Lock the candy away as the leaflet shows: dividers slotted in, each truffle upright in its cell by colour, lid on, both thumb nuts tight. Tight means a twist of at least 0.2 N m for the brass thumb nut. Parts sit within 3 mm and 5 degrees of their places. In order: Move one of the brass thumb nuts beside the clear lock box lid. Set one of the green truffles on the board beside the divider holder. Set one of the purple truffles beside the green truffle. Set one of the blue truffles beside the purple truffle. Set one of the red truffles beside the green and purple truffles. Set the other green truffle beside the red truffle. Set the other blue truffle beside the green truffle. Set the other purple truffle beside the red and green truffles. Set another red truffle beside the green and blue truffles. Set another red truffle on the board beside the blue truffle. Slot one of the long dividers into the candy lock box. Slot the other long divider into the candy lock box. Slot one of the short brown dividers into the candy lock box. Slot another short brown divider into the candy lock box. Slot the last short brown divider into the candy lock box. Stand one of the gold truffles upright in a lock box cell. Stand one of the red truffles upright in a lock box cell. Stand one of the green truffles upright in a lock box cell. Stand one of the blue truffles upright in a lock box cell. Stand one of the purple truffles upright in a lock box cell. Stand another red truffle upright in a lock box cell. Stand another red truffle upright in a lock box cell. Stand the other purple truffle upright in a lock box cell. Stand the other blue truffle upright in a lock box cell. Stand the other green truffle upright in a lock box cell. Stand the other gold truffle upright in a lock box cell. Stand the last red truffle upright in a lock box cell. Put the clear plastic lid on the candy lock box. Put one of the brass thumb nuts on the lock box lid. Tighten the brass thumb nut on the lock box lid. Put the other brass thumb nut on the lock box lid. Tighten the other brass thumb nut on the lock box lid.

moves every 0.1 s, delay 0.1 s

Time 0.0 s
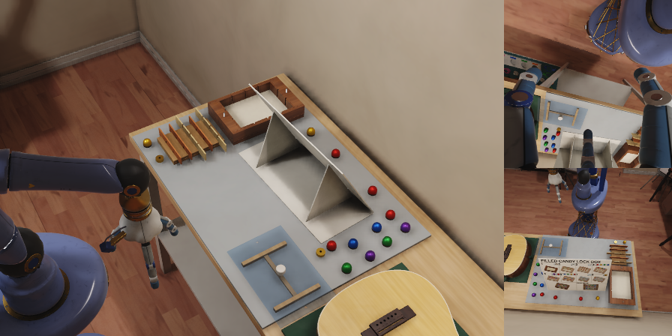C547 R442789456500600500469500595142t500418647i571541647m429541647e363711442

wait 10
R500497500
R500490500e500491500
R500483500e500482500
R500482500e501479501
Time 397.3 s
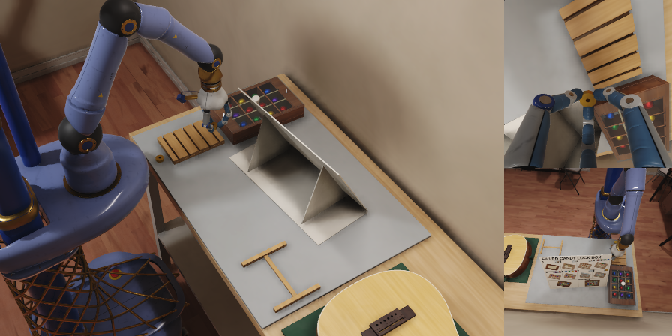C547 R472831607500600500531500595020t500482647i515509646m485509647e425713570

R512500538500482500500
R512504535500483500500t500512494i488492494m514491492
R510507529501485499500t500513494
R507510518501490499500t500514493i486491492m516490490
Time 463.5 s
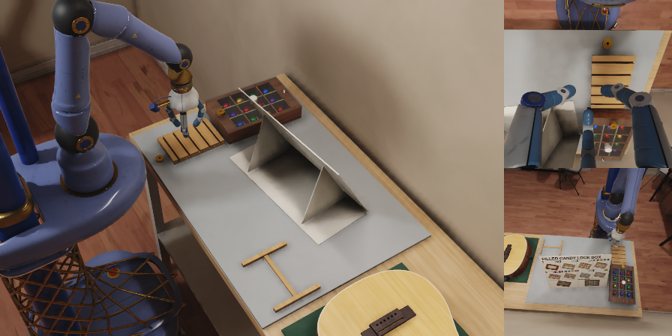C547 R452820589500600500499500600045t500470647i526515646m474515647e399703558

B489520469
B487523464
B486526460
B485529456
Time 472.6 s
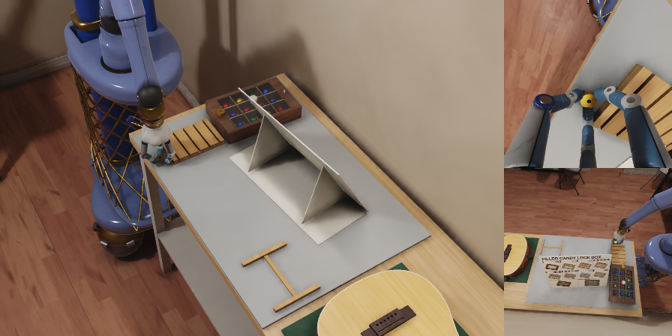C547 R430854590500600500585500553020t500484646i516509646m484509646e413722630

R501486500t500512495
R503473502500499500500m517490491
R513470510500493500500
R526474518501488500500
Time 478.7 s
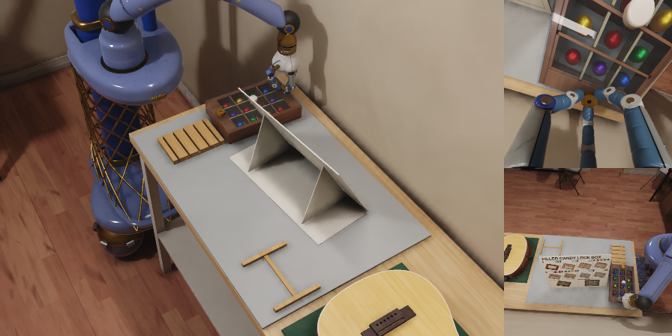C547 R529839655500600500462500593019t500485646i516510646m484510647e457736655

R500499500
R500499500
hold
hold
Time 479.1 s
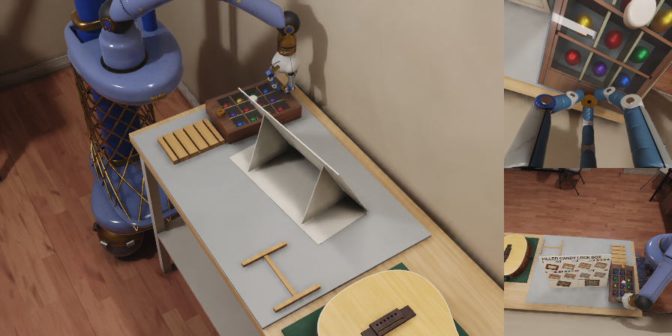C547 R528839655500600500462500593019t500485646i516510646m484509647e457736655

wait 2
R500500500500520500500
R499500500500541500500
R499500500500547500500
R499500500500547500500
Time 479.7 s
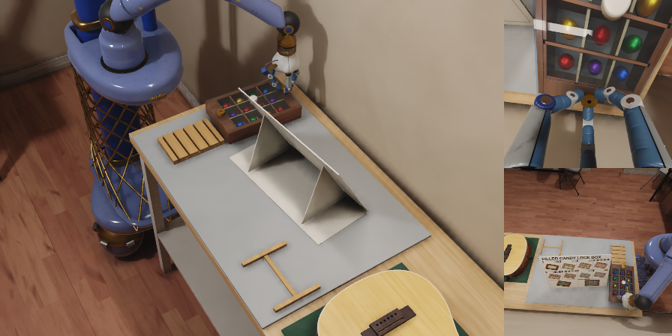C547 R528839655500600500492500600019t500485646i516510646m484509647e457736657

R499500501500548500500
R499500501500548500500
R500500501500548500500
R500500501500547500500
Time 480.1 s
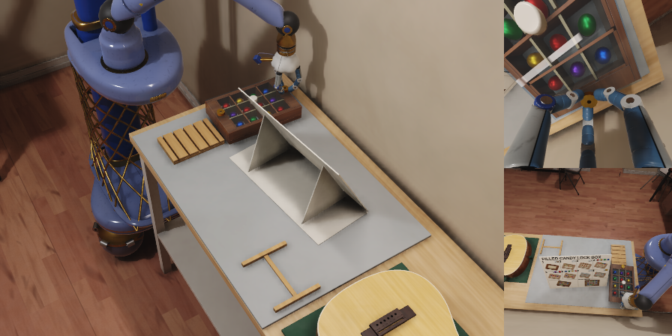C547 R528839655500600500561500579019t500485646i516510646m484509647e458734662

R500500501500547499500
R500500501500548499500
R500500501500548500500
R500500501500547500500
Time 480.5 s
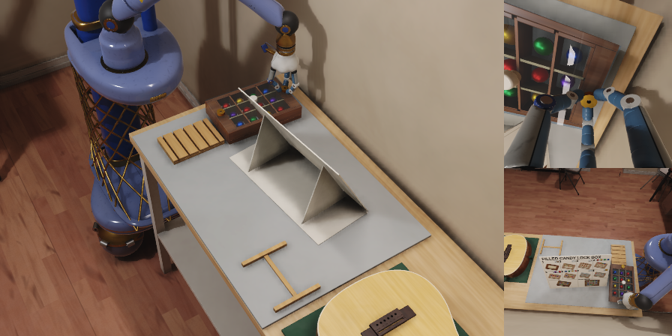C547 R528839656500600500600500509019t500484646i515510646m484509647e459734669

R500500502500547500500e504501516
R500500502501548500500
R501500501501548500500
R501500501500544500500i486493492m518490490
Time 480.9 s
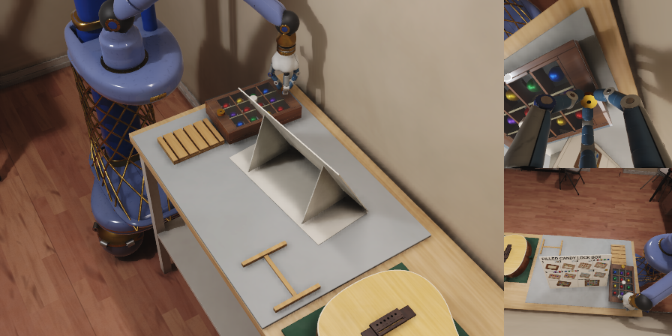C547 R528839656500600500585500448019t500485646i515510646m483509647e460734674

R500500501500527500500
hold
R500500501500501500500
hold
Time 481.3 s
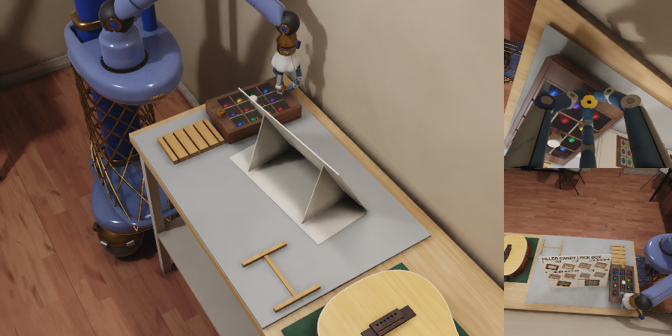C547 R528839656500600500556500417019t500485646i515510646m484509647e461735677

hold
Rt499508496i489494494m514492493
Rt500503499i496498498m505497498
Rt500499500i501500500m499500500
Rt500499500i501501500m499500500
Rt500498500i502501500m499501500
Rt500497500i502501500m499501500
Rt500496500i503502500m497502499
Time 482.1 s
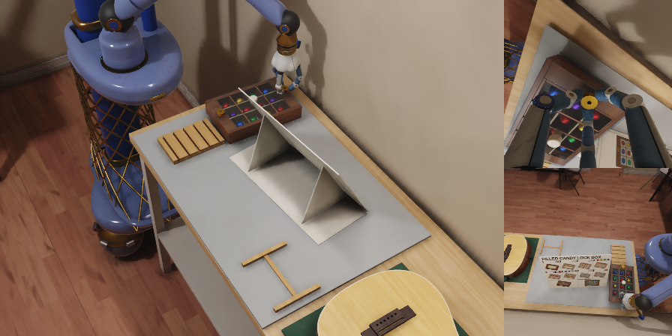C547 R528839656500600500556500417025t500482646i517511646m481511647e461735677

Ri502501500
Ri501500500
Rt500497500m499500500
R500499499500496500500i501500500
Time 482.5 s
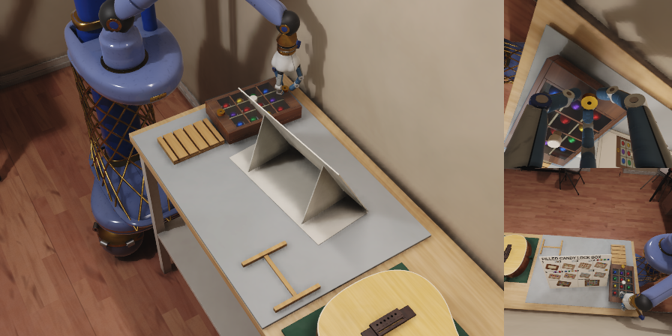C547 R528840656500600500556500417030t500479646i519512646m478513647e461735677

R500499499500477500500m501499500
R499500500500456500500t500499500
R499500499500447500500
R500499500500446500500
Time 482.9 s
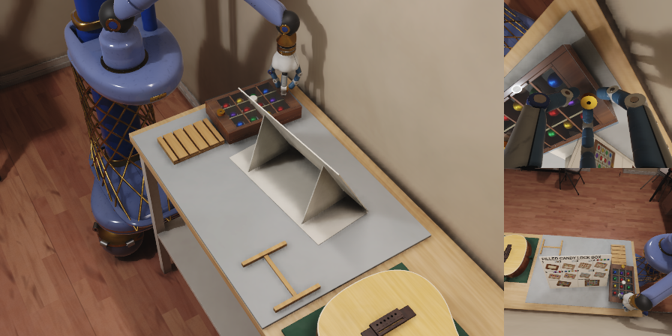C547 R528839656500600500587500451031t500477646i520512646m479512647e460734674

R500500500500446500500
R500500500500446500500
R500500499500446500500e498501489
R500500499500446500500
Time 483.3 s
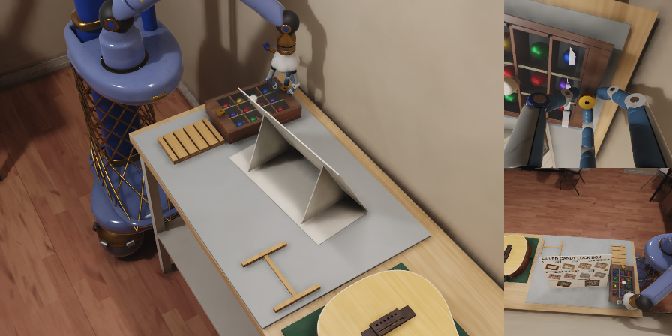C547 R528839656500600500591500541031t500477646i520512646m479512646e459734667

R500500500500445500500
R500500500500445500500
R500500500500446500500
R499499500500446500500
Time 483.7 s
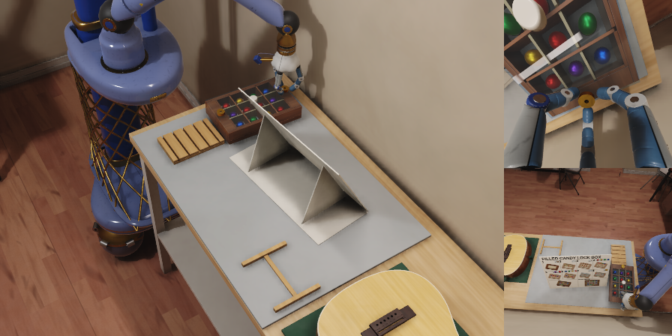C547 R528839656500600500530500595031t500477646i520512646m479512646e458735660

R499499499500446500500
R500500500500446500500
R500500500499446500500
R500500500499446500500
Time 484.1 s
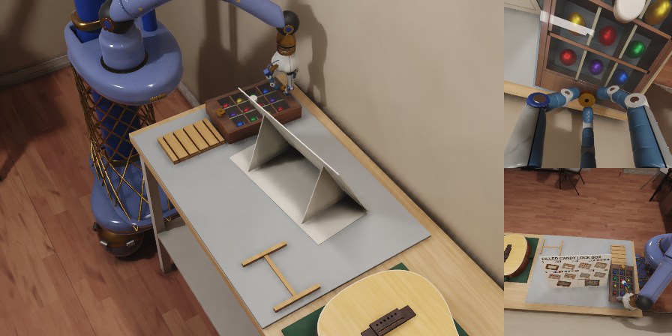C547 R528839656500600500459500591031t500477646i520512646m479512646e457736655

R500500500500445501500
R500500499500449501500
R500500500500469500500
hold
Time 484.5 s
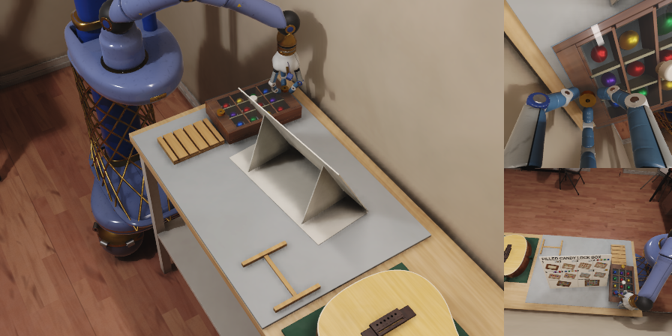C547 R528839656500600500406500535031t500477646i520512646m479512646e456739649

hold
hold
R499499500500500500500t500502500i499499500m502499500
Rt500504500i497498500m504498500
R500500500m504498500
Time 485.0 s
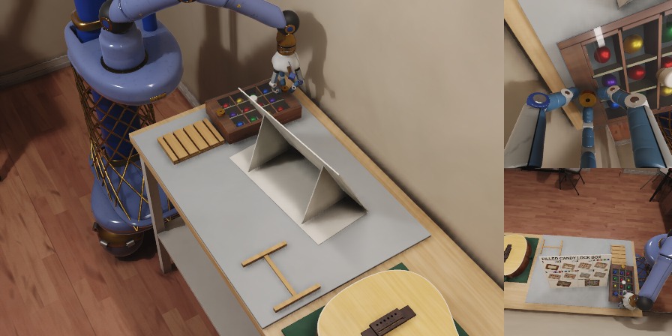C547 R528839656500600500406500534030t500478646i520512646m480511646e455739649

Rt500504500i497498500m504498500
Rt500499500i497498500m504498500
Ri497498500m504498500
Ri501500500m504498500
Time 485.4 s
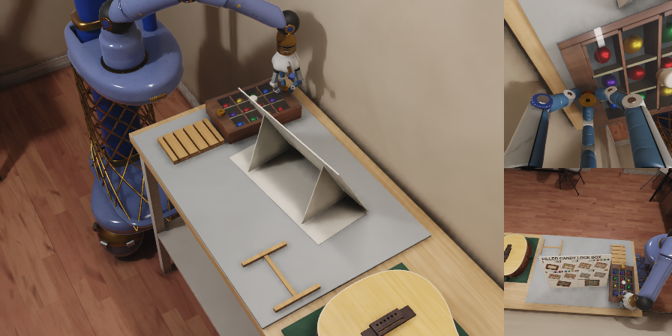C547 R528839656500600500406500534023t500479646i517510646m484509647e456739649

Rt500503500i498498499m503498499
Rt500508497i492495496m509495495
Rt500510496i488493494m511494493
hold
Rm510494494
R500499500500504500500
R500499500500523500500
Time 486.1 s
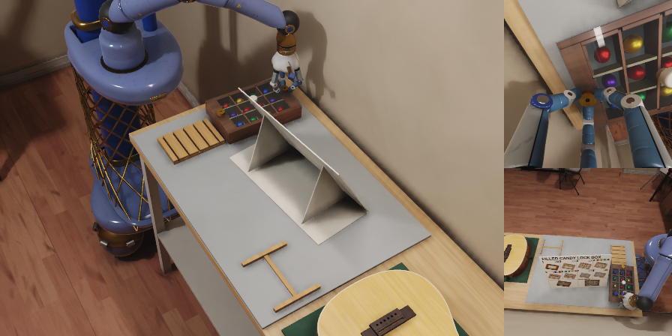C547 R528839656500600500406500534020t500481646i516510646m486508646e456739649

R500499500500544500500m511493494
R500499500500553499500t500509496i488493494m511492494
R500499500500554499500t500511496i486493493m513491493
R499499500500554500500t500512495i485492492m514490492e503494517
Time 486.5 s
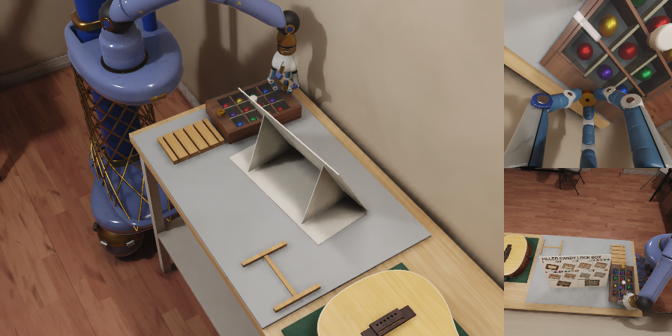C547 R528839656500600500438500579020t500481646i516509646m487509646e456737653

R499499500500554500500
R499499500500555500500
R499499500501555500500
R499499501500554500500
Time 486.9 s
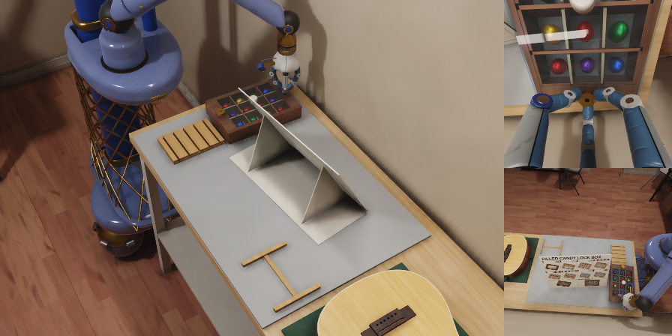C547 R528839656500600500517500599019t500481646i515509645m486508646e458735659

R498499501500554500500
R498499501500555500500
R498499501500554500500
R499499501500554500500
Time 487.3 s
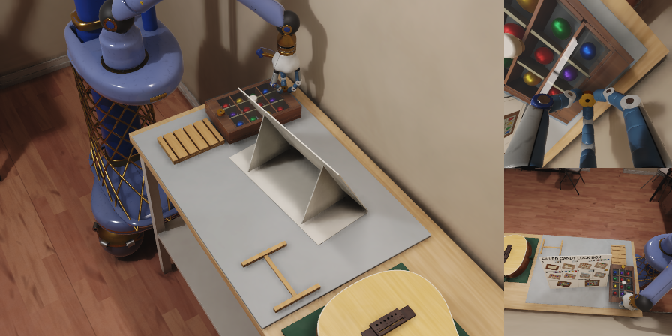C547 R528839656500600500590500544019t500481646i514510645m486508646e459734667

R499499502501554500500e503500517
R499499502501555500500
R499499502500555500500
R499499502500554500500
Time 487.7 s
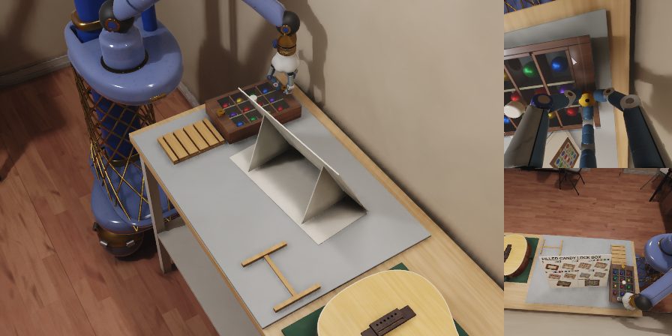C547 R528840656500600500596500473019t500481646i514510645m486508646e460734672

R500499502500550500500
R500499502500531500500
R500499502500511500500
hold
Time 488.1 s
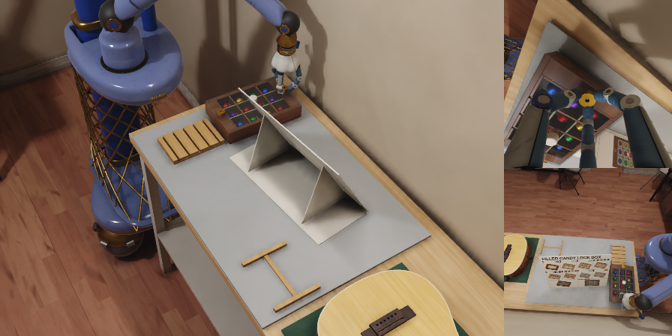C547 R528840656500600500556500417019t500481646i514510645m486508646e461735677

hold
R500500500500500500500
hold
hold
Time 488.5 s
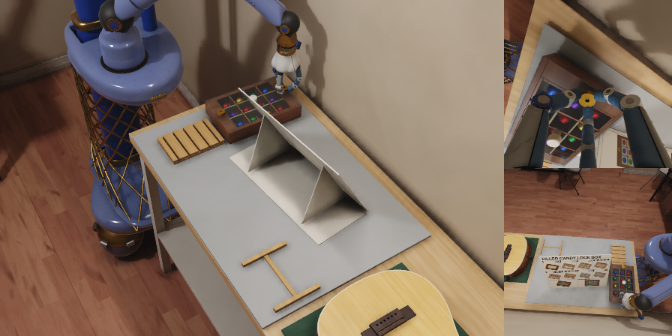C547 R528840656500600500555500416019t500481646i514510645m486508646e461735677

hold
R500500500500500500500
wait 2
Rt499512494i488492493
Rm514490491
Rt500506497i494496497m507495496
Rt500500501i499500500m500500501
Rt500499500i501501500m499501500
Rt500498500i501501500m499501500
Rt500498499i502501499m498501499
Rt500497500i503501500m497501500
Ri502501500m497501500
Rt500499500m496502500
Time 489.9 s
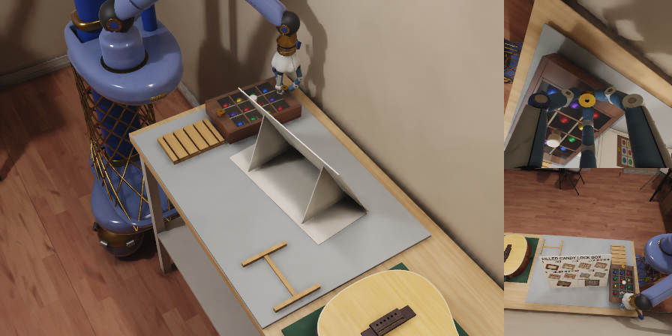C547 R528840656500600500555500416025t500478646i517511645m483510646e461735677

R500499500500484500500i502501501m497502500
R500499501500461500500
R500499501500449500500
R500499501500446500500t500499500
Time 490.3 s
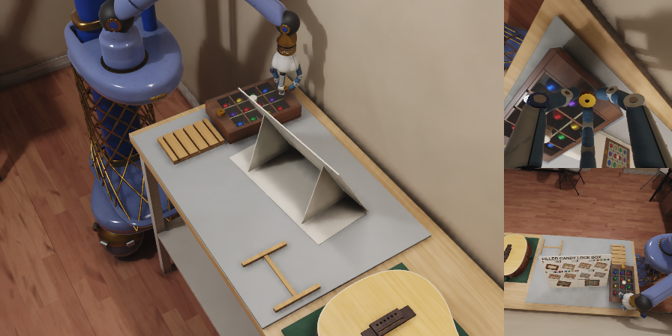C547 R528840656500600500576500435030t500477646i519512646m480512647e461735675

R500499500500446500500i501500500
R500500500500446500500
R500500500500445500500
R500500500500446500500
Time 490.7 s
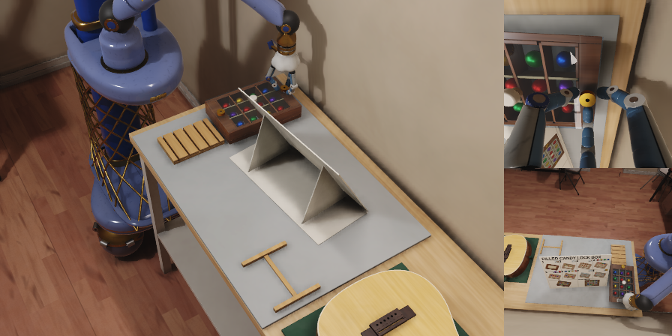C547 R528839656500600500597500523032t500476646i520512646m480512647e459734667

R499500500500446501500
R499500500500446501500
R500500499500446500500
R500500499500446500500
